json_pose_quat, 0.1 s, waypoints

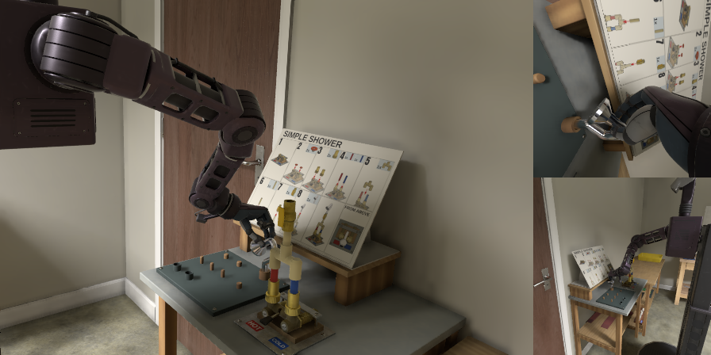R 536 -34 104, 29 -54 -79, 96 20 21, 11, tips 13 26 104, 20 50 105, 5 50 105, -8 34 53, -18 33 48. Base. Camera -124 -842 513, 61 76 -23, 79 -62 6
{"arm": {"position": [0.536, -0.034, 0.104], "rotation": [0.302, 0.623, 0.713, -0.114], "gripper": 0.011, "thumb": [0.013, 0.026, 0.104], "index": [0.020, 0.050, 0.105], "middle": [0.005, 0.050, 0.105], "ring": [-0.008, 0.034, 0.053], "little": [-0.018, 0.033, 0.048]}, "base": [0.000, 0.000, 0.000]}

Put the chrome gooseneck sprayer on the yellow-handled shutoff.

{"arm": {"position": [0.536, -0.035, 0.119], "rotation": [0.301, 0.621, 0.715, -0.112], "gripper": 0.000, "thumb": [0.014, 0.038, 0.101], "index": [0.019, 0.045, 0.103], "middle": [0.005, 0.044, 0.102], "ring": [-0.008, 0.034, 0.051], "little": [-0.017, 0.032, 0.048]}}
